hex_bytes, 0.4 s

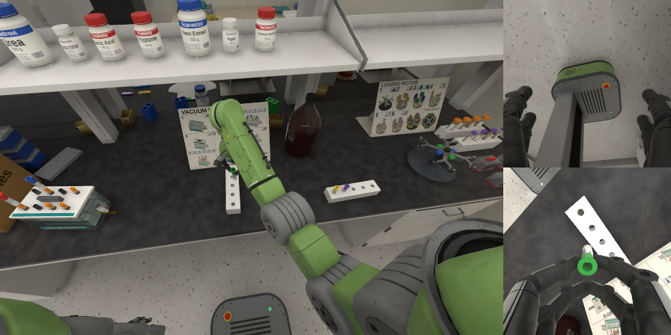R -57 572 453, 4 100 7, -86 0 51, 10, tips 19 -12 146, 18 14 146, -18 6 145, -18 -5 145. L -439 994 -72, 29 96 -3, 12 0 99, 126, tips 18 74 147, 18 -74 147, -18 -74 147, -18 74 147. Base. Head -8 51. Camera 1688, 0 78 62, 100 0 0

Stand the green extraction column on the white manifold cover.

7F67D77F87F6803801FFF8008008008008008008008008008008008007E17FC7F77FD80680100080080080080080080080080080080080080085C88383D800800
